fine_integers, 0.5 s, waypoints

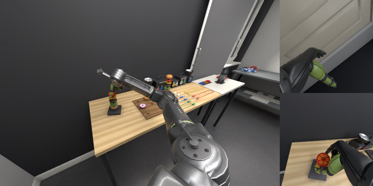R 599 -390 169, 34 20 -92, 56 -83 2, 35, tips 15 9 124, 15 75 126, 6 45 63, -10 43 56, -22 42 51. L 454 289 474, 96 -25 12, -23 -96 -15, 96, tips 15 12 123, 21 -106 124, 4 -106 125, -13 -107 122, -28 -104 102. Base. Head -50 31. Camera 81 -70 519, 55 -66 -52, -77 -64 0
59910,-38960,16889,-28516,-8822,-5943,3549,1543,938,12443,1507,7459,12571,642,4516,6306,-995,4320,5570,-2172,4170,5115,45441,28908,47421,19918,-4182,22931,9600,1500,1197,12309,2112,-10565,12424,395,-10619,12530,-1257,-10690,12154,-2815,-10437,10222,0,0,0,-8771,5431

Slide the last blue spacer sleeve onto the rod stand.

53281,-45084,16402,-28484,-8782,-5940,4155,1512,762,12451,1545,8509,12580,643,4316,7302,-982,4050,6046,-2094,3910,5834,45366,28855,47465,19916,-4195,22934,9600,1499,1195,12310,2112,-10562,12425,395,-10616,12531,-1257,-10692,12154,-2815,-10436,10223,-1,29,2,-8747,5438
